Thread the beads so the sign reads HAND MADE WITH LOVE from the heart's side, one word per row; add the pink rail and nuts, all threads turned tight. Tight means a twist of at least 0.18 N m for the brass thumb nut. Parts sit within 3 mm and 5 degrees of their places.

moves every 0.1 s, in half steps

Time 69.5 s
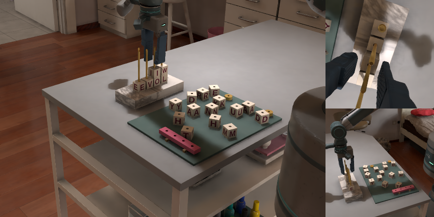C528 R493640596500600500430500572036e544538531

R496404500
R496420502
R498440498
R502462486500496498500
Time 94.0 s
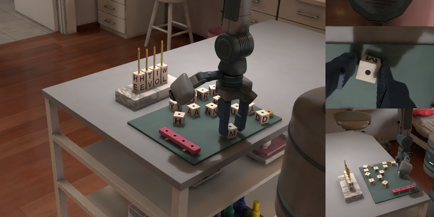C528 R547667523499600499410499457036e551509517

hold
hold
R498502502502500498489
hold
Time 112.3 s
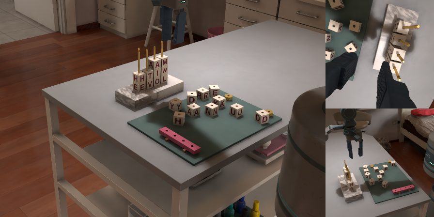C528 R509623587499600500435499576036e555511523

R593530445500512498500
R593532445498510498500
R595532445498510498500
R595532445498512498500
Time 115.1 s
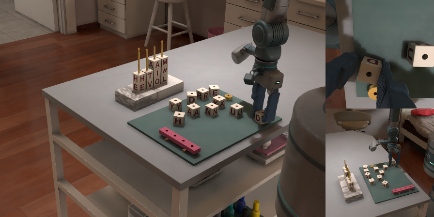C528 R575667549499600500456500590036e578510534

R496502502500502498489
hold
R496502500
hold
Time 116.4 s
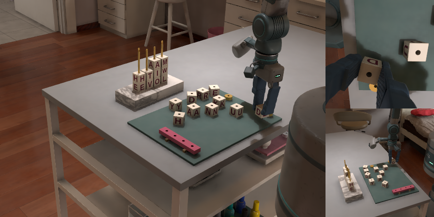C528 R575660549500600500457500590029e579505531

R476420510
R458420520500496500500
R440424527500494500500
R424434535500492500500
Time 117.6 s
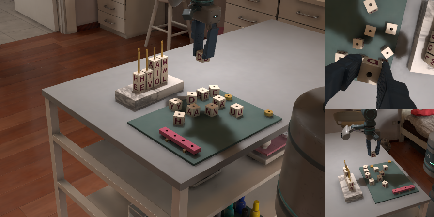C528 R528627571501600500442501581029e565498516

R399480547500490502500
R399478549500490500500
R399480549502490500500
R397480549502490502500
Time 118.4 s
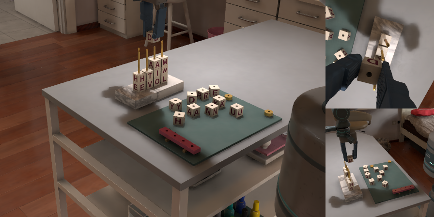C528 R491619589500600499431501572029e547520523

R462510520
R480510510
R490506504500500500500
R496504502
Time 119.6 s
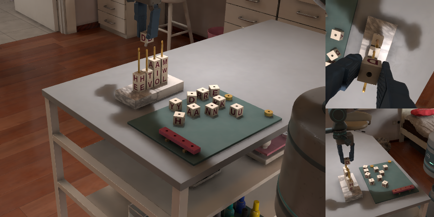C528 R487620590500600500430500572029e544525525

R496530504
R496540502
R496540502
R496550502
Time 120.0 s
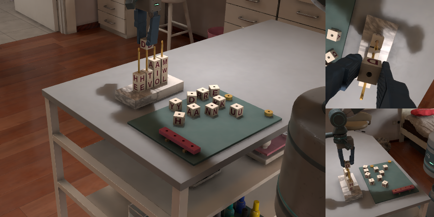C528 R487627590500600500430500572029e543528526

R496562502
R496574502
R498574502
R498560502
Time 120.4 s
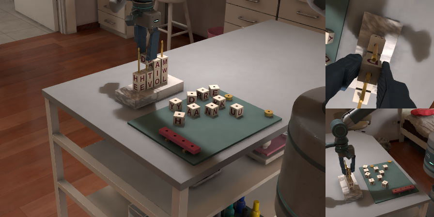C528 R487640590500600500430500572029e541535528

R498540500
R496520500
hold
hold
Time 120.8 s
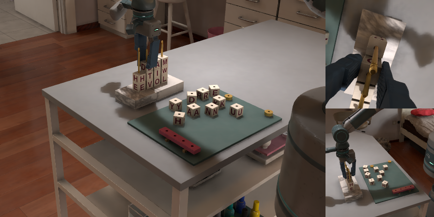C528 R488645590500600500430500572029e541538528

hold
R496506502500500500510
R496506502500500500507
hold
hold
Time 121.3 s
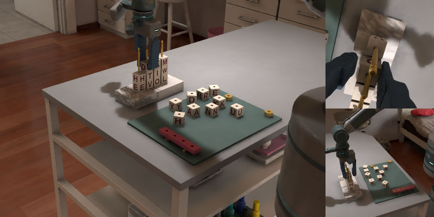C528 R487645590500600500430500572036e541538529

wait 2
R496492504
R494478504
R494450504
R494430502
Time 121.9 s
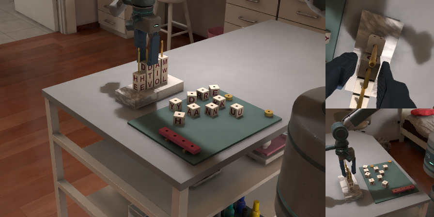C528 R487640591500600500430500572036e541535528

R496420502
R498428502498498500500
R504448502498490498500
R512466500500480498500
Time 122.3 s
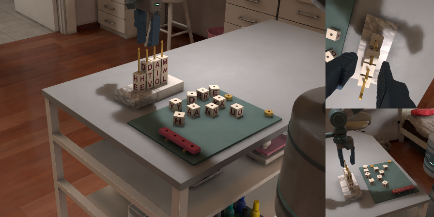C528 R488625591500600500429500570036e543528526

R526486498500464498500
R540494496500450500500
R548506497500440500500
R550512497500438500500
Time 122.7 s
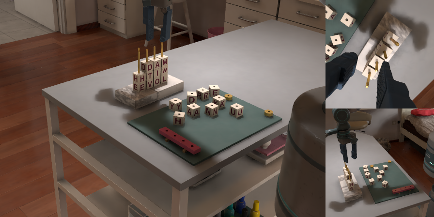C528 R495623590500600501410499543036e548520524

R550518497498436498500
R550520495498436498500
R550520495500436498500
R552522495500438500500
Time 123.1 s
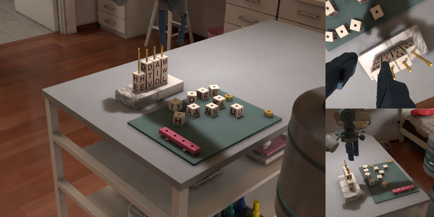C528 R507626589500600500400500499036e553515525

R550524497500438500500
R552526497498436498500
R550524497500436498500
R550524495500436498500
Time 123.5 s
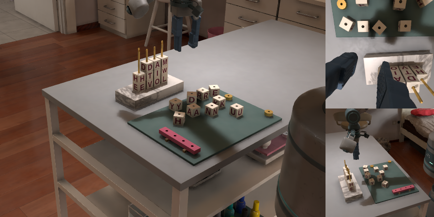C528 R518631588500600500411500454036e558511525

R550526495500438498500
R550528495498438498500
R552532497498436498500
R550534497500436498500
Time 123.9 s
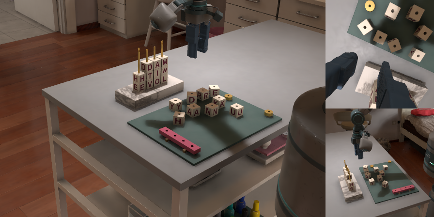C528 R529636587500600500440500420036e563510527

R550536495500436498500
R550538495500438498500
R552544495500438498500
R550552497500438500500
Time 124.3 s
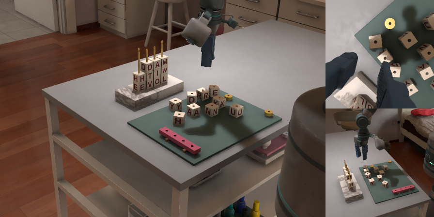C528 R540643586500600500482500402036e567510529

R544560496500444500500
R536564496500454498500
R522556496500472498500
R510542498500488498500
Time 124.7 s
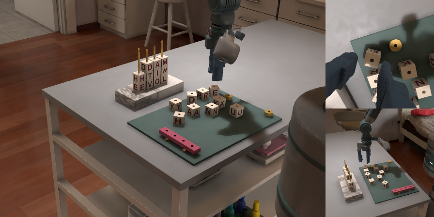C528 R548655585500600500515500401036e569515534

R502524500500496498500
hold
hold
R496502500
hold
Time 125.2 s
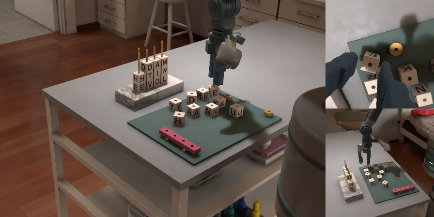C528 R548658585500600500516500401036e568517535

hold
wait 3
R498522500
R498542500
R498550500
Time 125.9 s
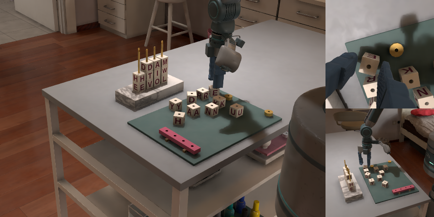C528 R548661585500600500516500401036e568520537

R498540502
R496524504
R496512504
R496504504
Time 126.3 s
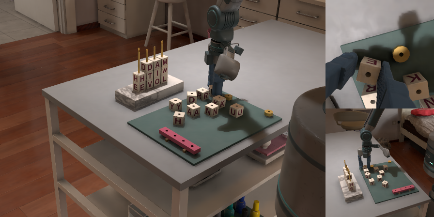C528 R548667586500600500516500401036e567524539

R498502502
R498502502500500500489
hold
hold
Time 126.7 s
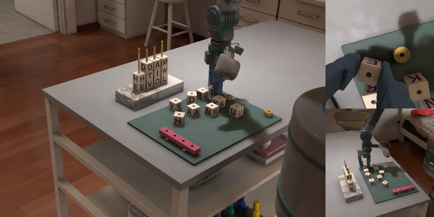C528 R548667586500600500516500401029e567524539

hold
hold
hold
R496474500
R494444500500502500500
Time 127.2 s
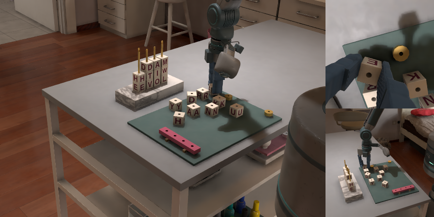C528 R548663586500600500516500401029e567523538

R484414500500512500500
R472406500498528500500
R454408502498544500500
R444422501500558500500
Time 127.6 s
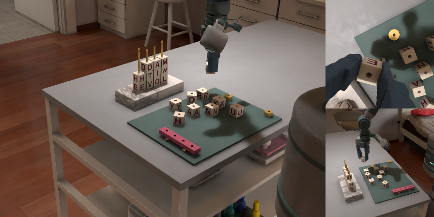C528 R542644586500600500493500400029e568511531

R438440501500564500500
R436452499500566500500
R436462499498566500500
R436468501500566502500
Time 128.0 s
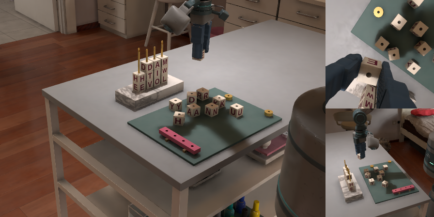C528 R529634585501600500448500415029e563508526

R436474501500566502500
R436478499500566500500
R436482499500564500500
R436484501500564502500
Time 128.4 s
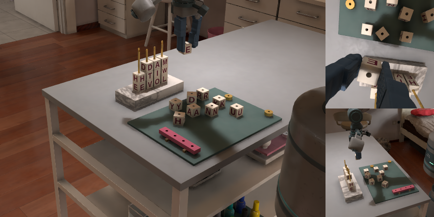C528 R517629585501600500415501448029e558509524

R436484501500566502500
R436482501500566500500
R436484499502566500500
R436484499502566500500
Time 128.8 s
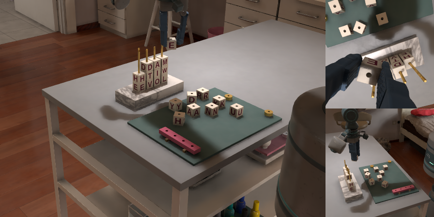C528 R504625585501600500400501493029e553513522

R436484501500566502500
R434484501500566502500
R436488501500566500500
R436488501500564500500
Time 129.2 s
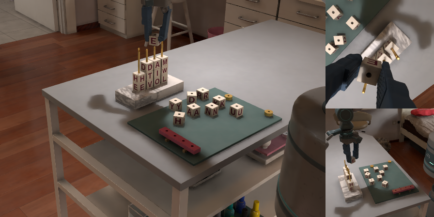C528 R492621584501600499408501540029e547518522

R440492499500560500500
R446496501502554500500
R458504502502542500500
R470510502500528502500
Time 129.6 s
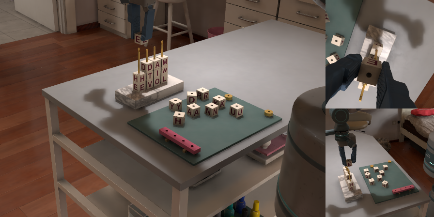C528 R483620584501600500428500569029e542524522

R484510502500514502500
hold
hold
R494516502
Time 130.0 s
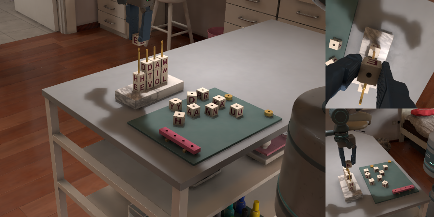C528 R482621584500600500430500572029e541525522

R494528502
R496540502
R496544500
R496562500
